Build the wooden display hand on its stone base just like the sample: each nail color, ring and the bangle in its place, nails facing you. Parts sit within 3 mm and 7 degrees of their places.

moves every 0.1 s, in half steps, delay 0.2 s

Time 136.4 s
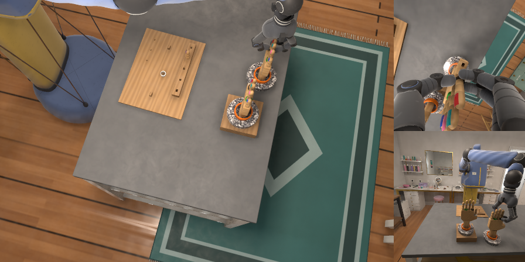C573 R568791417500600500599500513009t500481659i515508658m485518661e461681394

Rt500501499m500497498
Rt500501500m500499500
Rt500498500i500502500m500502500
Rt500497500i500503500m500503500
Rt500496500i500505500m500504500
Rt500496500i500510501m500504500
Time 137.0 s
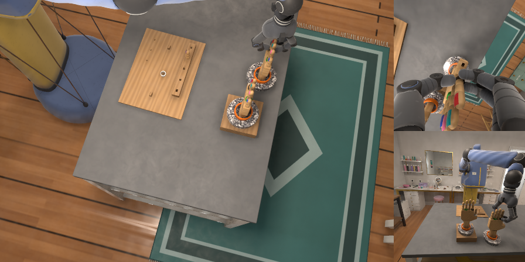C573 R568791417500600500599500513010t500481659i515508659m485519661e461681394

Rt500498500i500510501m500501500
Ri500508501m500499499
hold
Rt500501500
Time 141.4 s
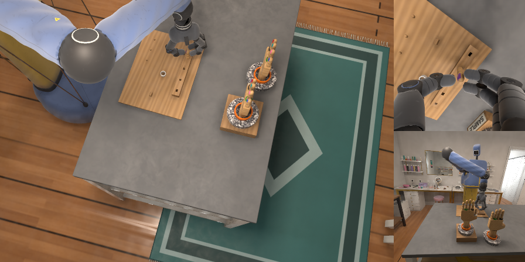C573 R492817426505600495597496524014t500482659i515518660m485518660e439679347

Rt500504500i500495500m500495500
Rt500504499i500495500m500495500
Rt500499499i500501500m500495500
Rt500501498i500499499m500499499
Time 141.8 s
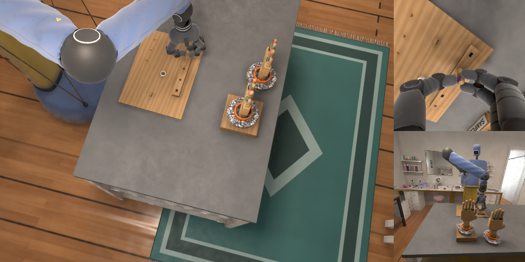C573 R491818425506600495597496524006t500484659i515513660m485513660e439680347

Rt500503498i500498498m500499498
Rt500503499i500498499m500500499
Ri500498499
R498496504m500499499
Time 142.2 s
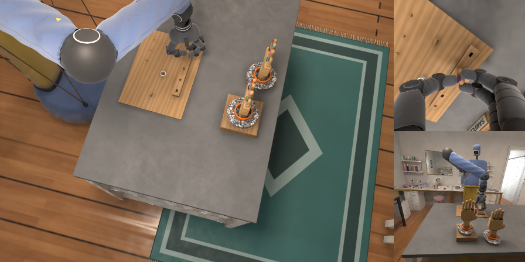C573 R492818425506600495597496524003t500485658i515512660m485510660e439680347

R498484504t500503499i500497499
R500466503
R510446507
R525432512e501462516
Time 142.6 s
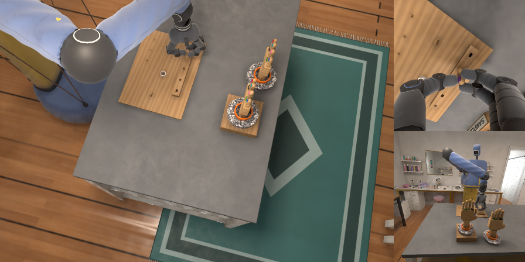C573 R491818426506600495597496524003t500486658i515512660m485510660e439680347

R556432522e515462537
R588438531499498501500e530472556
R605450529e537484564
R611454523497498500500m500498500e537488567
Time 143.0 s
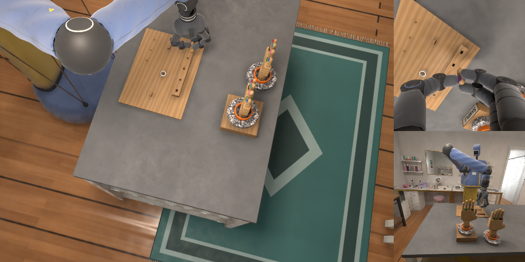C573 R498804428506600495597495524002t500486658i515512660m485510659e439672351

R611458517m500498499e537492569
R611460512499498499500t500503498e537496572
R612462506497498497500m500498499e538498579
R613466502497496497500i500496498e539506584
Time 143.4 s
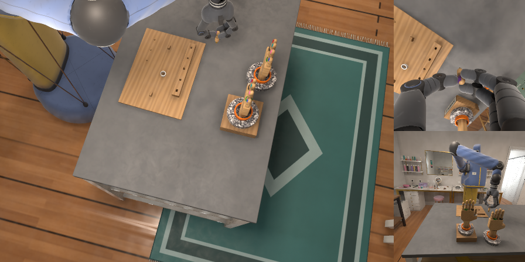C573 R523795433504600494597497525002t500486658i515512660m485510660e447668366

R616470496e540512591
R614472491497498497500
R608474485496498498500
R600480482
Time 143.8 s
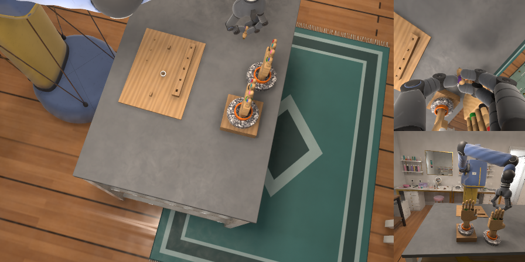C573 R548788433504600493596498527001t500487658i515511660m485509659e455667384

R584486479497498497500
R566492480
R543498485
R523502492
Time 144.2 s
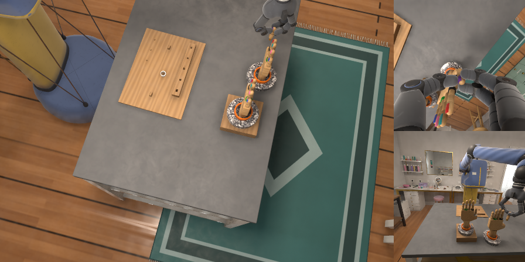C573 R571784429503600493596499528001t500487658i515511660m485509659e463675406

R509500495
R500500500
R496500501496500498500
hold
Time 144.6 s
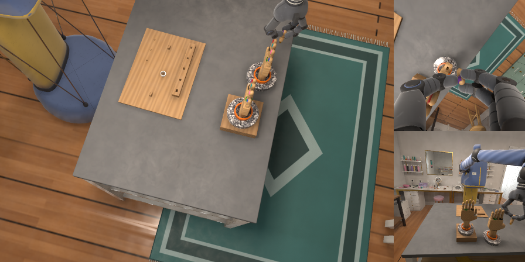C573 R578784427504600492596498528001t500487658i515511660m485509659e465680415

hold
R482500498501500499500
R468502492e491486449
R461502484504502499500e486480437
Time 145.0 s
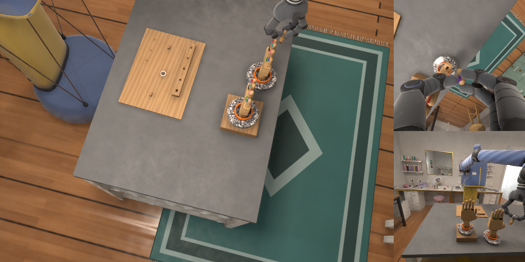C573 R578784427504599491596498529001t500487658i515511660m485509659e465680416

R461504484506504497500e486492431
R471508486506504497500e490506444
R484512488e497516473
R493508495503500500500e503512497
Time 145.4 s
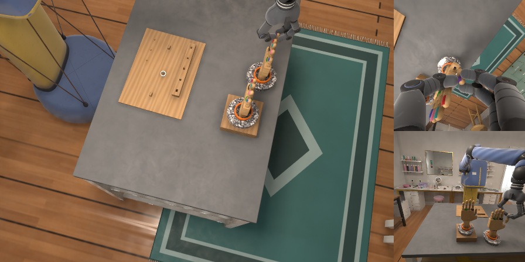C573 R571785424506600493596496527001t500487658i515511660m485509659e461674399

Re504512504
hold
hold
hold
